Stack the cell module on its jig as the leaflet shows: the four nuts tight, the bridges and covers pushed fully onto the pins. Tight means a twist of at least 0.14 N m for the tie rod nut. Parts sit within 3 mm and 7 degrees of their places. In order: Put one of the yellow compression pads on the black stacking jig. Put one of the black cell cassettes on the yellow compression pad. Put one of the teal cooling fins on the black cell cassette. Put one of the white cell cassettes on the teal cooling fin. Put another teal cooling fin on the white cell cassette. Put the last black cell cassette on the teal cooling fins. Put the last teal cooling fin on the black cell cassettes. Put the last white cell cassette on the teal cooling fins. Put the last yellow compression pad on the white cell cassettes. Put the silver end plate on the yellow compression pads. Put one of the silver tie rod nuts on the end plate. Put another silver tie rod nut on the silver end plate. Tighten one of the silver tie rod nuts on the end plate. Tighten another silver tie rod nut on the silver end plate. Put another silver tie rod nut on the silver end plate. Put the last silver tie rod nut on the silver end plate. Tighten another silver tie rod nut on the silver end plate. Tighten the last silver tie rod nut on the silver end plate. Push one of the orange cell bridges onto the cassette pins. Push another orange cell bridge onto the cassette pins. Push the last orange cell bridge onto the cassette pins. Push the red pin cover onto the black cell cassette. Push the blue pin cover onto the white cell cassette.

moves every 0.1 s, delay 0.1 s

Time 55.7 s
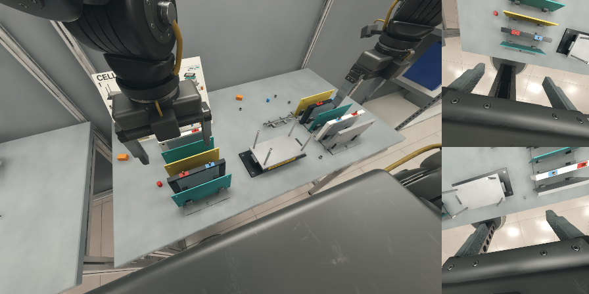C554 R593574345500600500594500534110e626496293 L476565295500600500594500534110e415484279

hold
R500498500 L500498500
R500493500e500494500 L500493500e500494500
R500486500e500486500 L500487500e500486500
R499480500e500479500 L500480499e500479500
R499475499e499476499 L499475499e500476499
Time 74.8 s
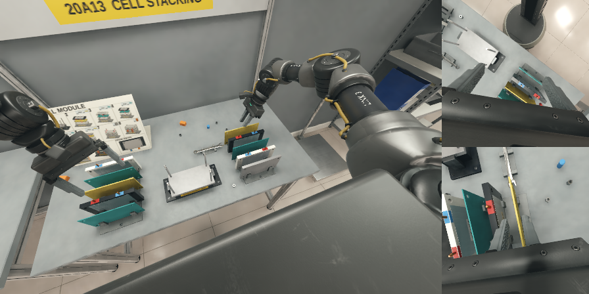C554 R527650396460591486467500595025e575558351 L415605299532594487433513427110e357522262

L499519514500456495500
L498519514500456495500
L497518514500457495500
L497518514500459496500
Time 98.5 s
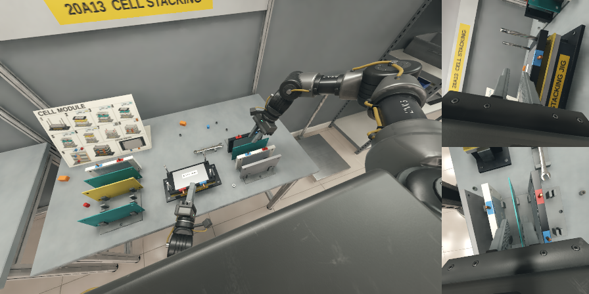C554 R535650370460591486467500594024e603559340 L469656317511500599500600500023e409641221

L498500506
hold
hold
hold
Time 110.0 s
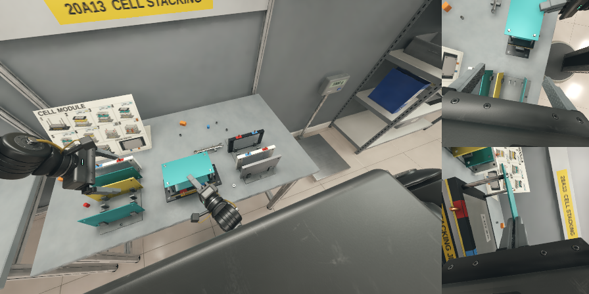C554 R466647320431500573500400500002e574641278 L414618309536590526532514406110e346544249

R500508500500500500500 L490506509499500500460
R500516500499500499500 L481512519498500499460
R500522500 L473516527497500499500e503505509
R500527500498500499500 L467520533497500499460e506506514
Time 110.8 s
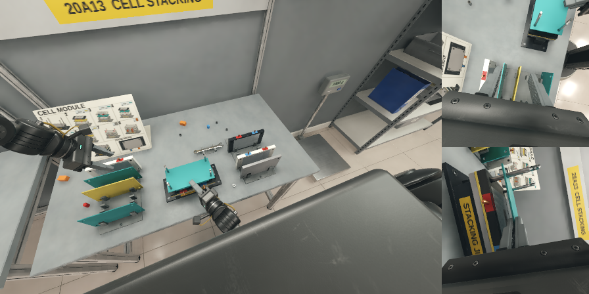C554 R466660320431504573498400504002e572642276 L395629328539590519532506405044e349547257

R500506499498500499515 L464522536497500499500
R500502500499500499507 L465524531497499500500
R500500499 L468526526498499500500
R502500498 L472529514
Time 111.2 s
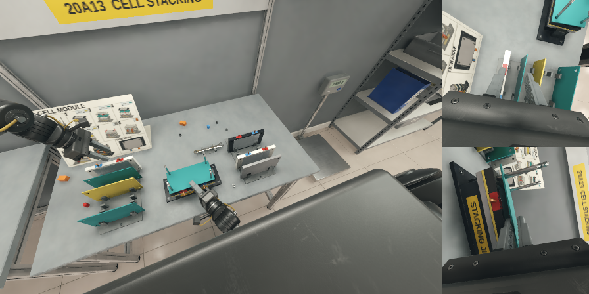C554 R465662320431506572497400506014e572642275 L381638342540590515532501405038e358552270

R503500496 L477531505499500500500
R506499492 L483525499
R509499487 L490516498
R511499483 L495508498
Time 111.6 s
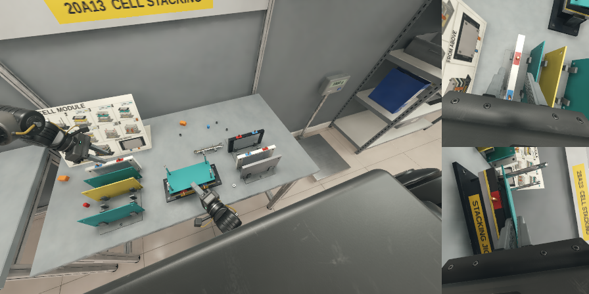C554 R467663318431507572497400506009e574642274 L373649344541590514532500405038e365559278

R511498482
R509498485e506498493
R506499490e504498496
R503500495e501499498 L500500500
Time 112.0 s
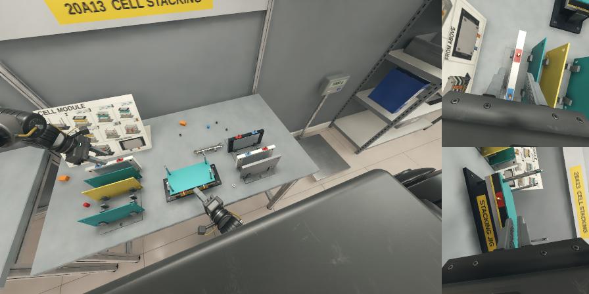C554 R471662312431507572497400506009e576642271 L372650344540590514532500405038e365561279

hold
hold
hold
R504494500499499500500 L500503500
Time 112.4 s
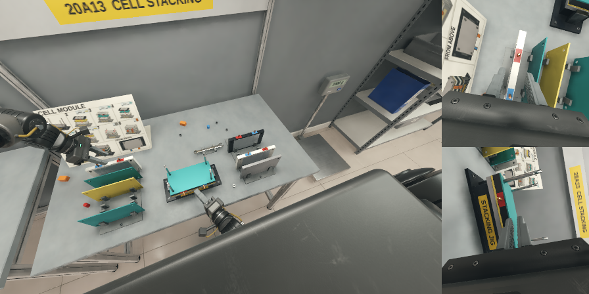C554 R471663311431507573497400506009e577642270 L372650344540590514532500405038e365560279

R508487501497499500500 L500508500
R517476503495498499500 L501516500
R524468506494496498500 L501522500500500500488
R528465510492495496500 L500523500
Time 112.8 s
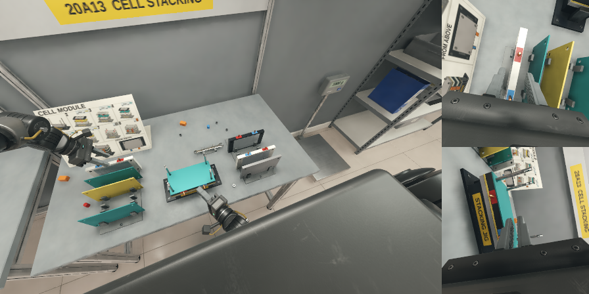C554 R476656312430511571496401511009e582640272 L372655344540590514532500405038e366563279

R527467515489495495500 L501521500
R525473521486495494500e532475539 L500514500
R522479525484495493500e529469549 L499509499500500501474
R521482528484495492500e528460558 L499504500
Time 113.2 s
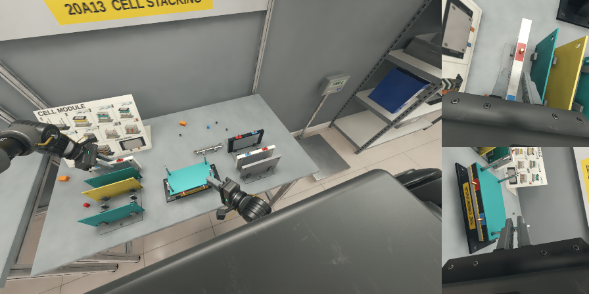C554 R486644318427527563488404526009e596632283 L372662344540590514532500405019e369568281

R520483528483495492500
R520485527484495492500
R519487526485495492500e527424564
R516491520488497493500e520436546
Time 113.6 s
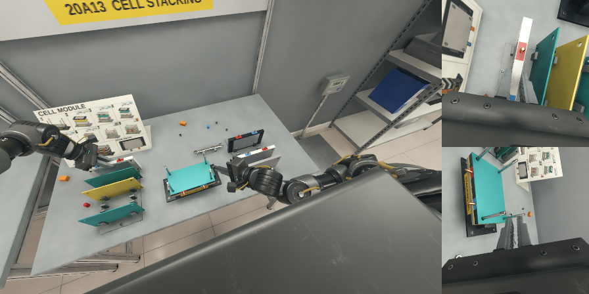C554 R494638328427546550476414545009e607614307 L372662344540591514532500405016e369569281

R510497511
hold
hold
hold
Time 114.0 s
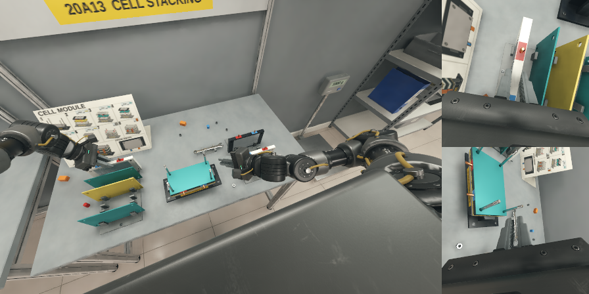C554 R497636332428554545471419551009e613597318 L372662344540591514532500405016e369569281

hold
hold
hold
R499500501
hold
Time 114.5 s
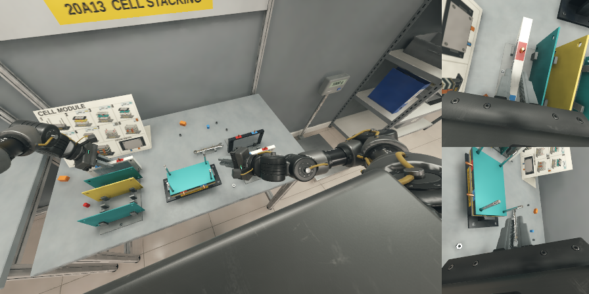C554 R497636332428554545471419551009e613597318 L372662344540591514532500405016e369569281

hold
R499500500
hold
R500499501499500499500 L500501500
R506494508494498497500e504470517 L500498500
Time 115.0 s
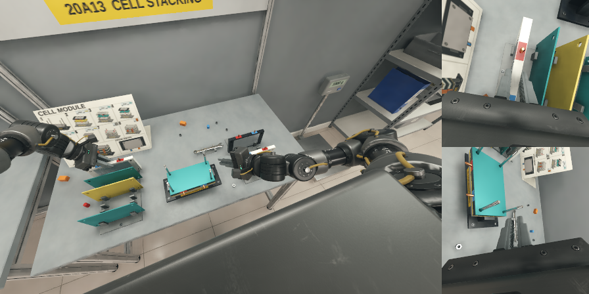C554 R497636332428554544471419551009e612597318 L372662344540591514532500405016e369569281

R513489516489497495540e506447527 L500493500
R518487520485498493540e503439530 L500482500
R519487517483501491540 L501469501
R518486512482503490540 L505458502
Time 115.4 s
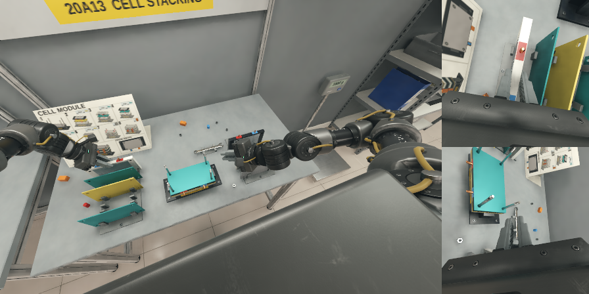C554 R501633337430561536466427559017e615582326 L373660343539591513532500405016e368567280

R517485508482505490540 L510453503502500500500
R515486506482506490540 L517449505504500500500e483467484
R514486505482506491540 L524449505506501501500e482468481
R513486505482506491535 L531457500509502501500e478477474
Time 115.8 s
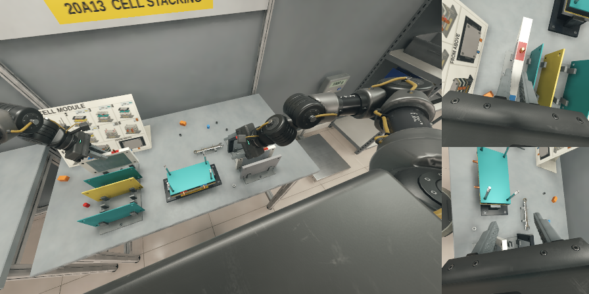C554 R507627341439576523463447576074e611565334 L376643345539591515532502405016e363556276

R514485505482506491500 L534468492513503502500e475487464
R513485504483506491500 L535479483516504503500e472497459
R511485504484506491500 L535483479519505504500
R508488502487504493500 L536488475519506504500
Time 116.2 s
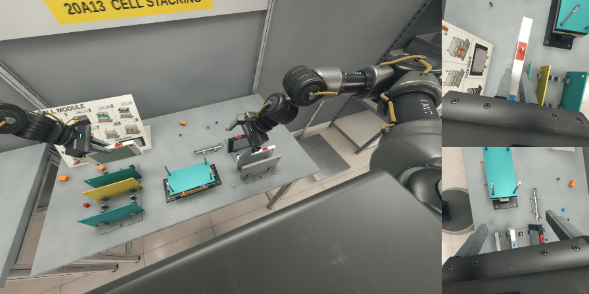C554 R512622343449586508465471589109e607554338 L388631343536589529529519406016e353549264

R506491502491503495500 L537488475520506503500
R504496501495502497500 L538489476520506503500
L539488476520506504500
R501500499 L538488476519506504500
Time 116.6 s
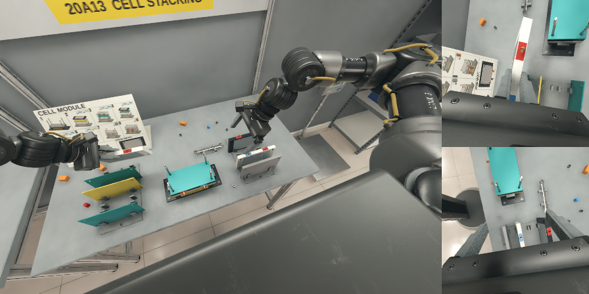C554 R514618344456590498468486594109e605550339 L402627334534580550520545413016e346553249

L537487475519506504500
L538490477520505504500
L540493481520504504500
L539498487519501503500e506542494
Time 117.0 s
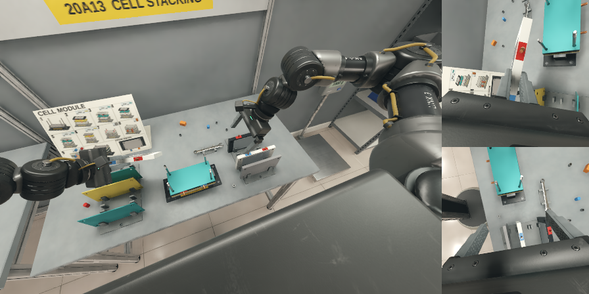C554 R514618344456590498468487594109e605550340 L417622324533567567511568427016e344560241

L539502494518499503500e513556498
L538506498517497503500e522574495
L536507499516497503500e533588489
L534508499515497502500
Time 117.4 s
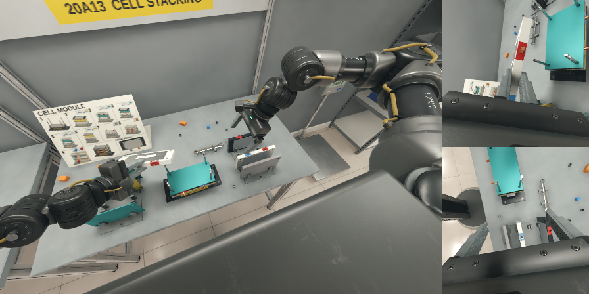C554 R514618344456590498468486594109e605550340 L432623321529550582508584446016e348581240

L535508499516497502500
L538509499518496503500
L540511499519494504500
L542511499520494504500e579561475
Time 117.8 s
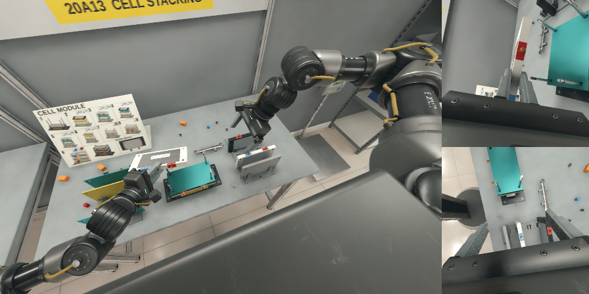C554 R514618344456590498468486594109e605550340 L445627321524533591506593464016e370617232

L543513499521494504500e569543482
L540517499520494505500e558529487
L535521498518495505500
L526520497513497504500
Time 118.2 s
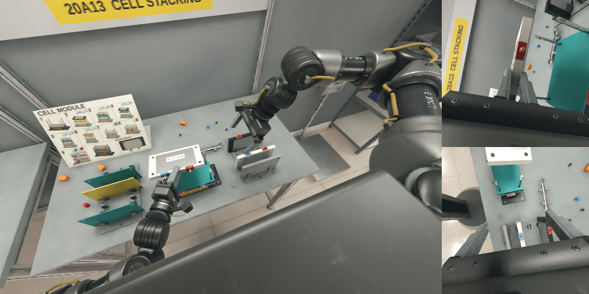C554 R514618344456590498468486594109e605550340 L460633321514510599503599489016e397637223

L515516497508498502500
R500499499 L507509499504499501500
L502505500
hold
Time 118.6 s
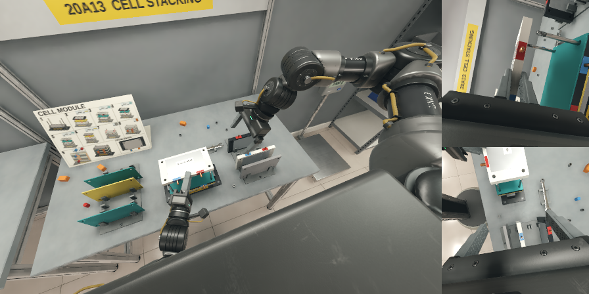C554 R514618344456590498468486594109e605550340 L467640320510499600500600501016e407641221

hold
L501497499
hold
L501498499503500501500
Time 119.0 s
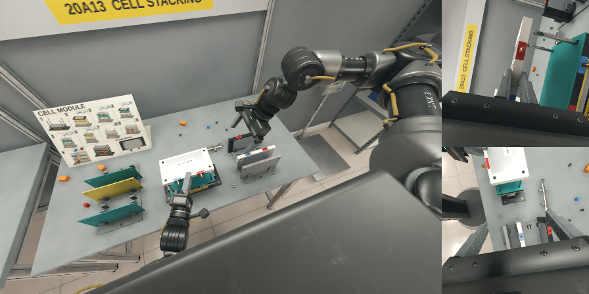C554 R514618344456590498468486594109e605550339 L467641320510499599500600501016e407641221

hold
R500500499
R501500498
hold
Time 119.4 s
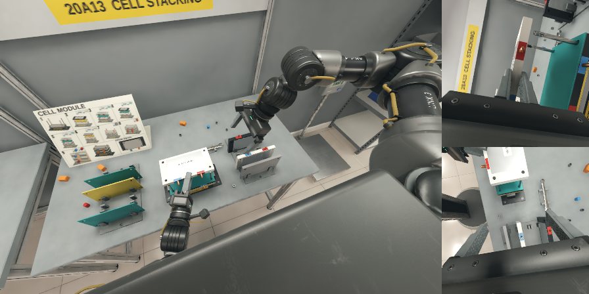C554 R514618344456590498468486594109e605550339 L467641320510498599499600502016e407641221

hold
hold
hold
L499499500
L499500500501500500500
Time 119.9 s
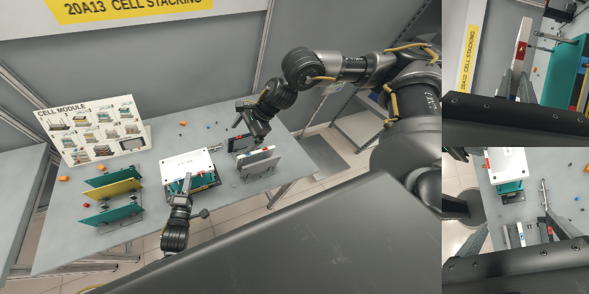C554 R514618344456590498468486594109e605550339 L467641320510498599499600502016e407641221

L499501499
L500502499501500499500
L500504499
L500504500501500500500
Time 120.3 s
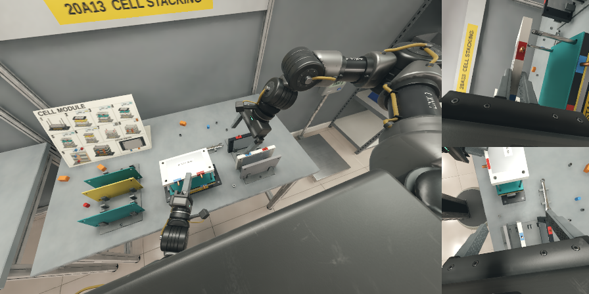C554 R514618344456590498468486594109e605550339 L467642320510498599500600502016e407641221

L500503499
L500503499
L500503499
L500502500
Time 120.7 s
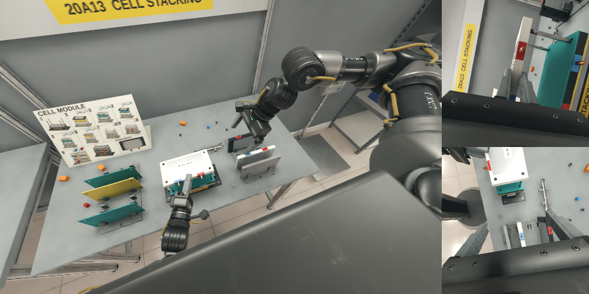C554 R514618344456590498468486594109e605550339 L467644320510499599500600501016e407641220

hold
hold
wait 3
L500497499
hold
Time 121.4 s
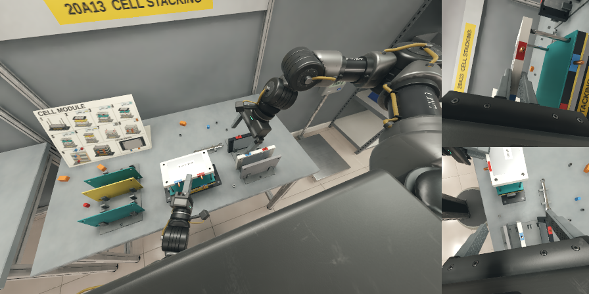C554 R514618344456590498468486594109e605550339 L467645320510499599500600501016e407641220

hold
hold
L500502499
L500506499
L500514499501500500500
